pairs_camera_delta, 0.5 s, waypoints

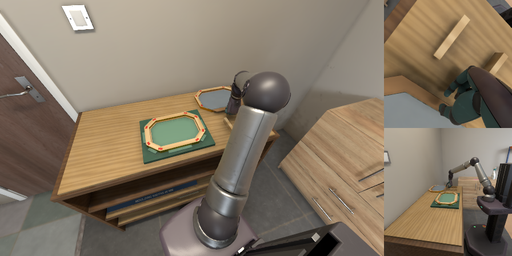R 223 -117 864, -22 -3 98, 21 98 8, 6, tips 15 32 124, 16 62 125, 6 43 74, -10 40 66, -21 39 60. Base. Camera 603, 0 -68 -73

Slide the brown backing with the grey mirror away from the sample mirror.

position x=-7 y=-6 z=+23 rotation rx=-0.2 ry=+0.2 rz=-0.2 grip=-1 thumb thumb_x=+0 thumb_y=+0 thumb_z=+0 index index_x=+0 index_y=+0 index_z=+0 middle middle_x=+0 middle_y=+0 middle_z=+0 ring ring_x=+0 ring_y=+0 ring_z=+0 little little_x=+0 little_y=+0 little_z=+0 | base forward=+0 left=+0 turn_left=+0.0
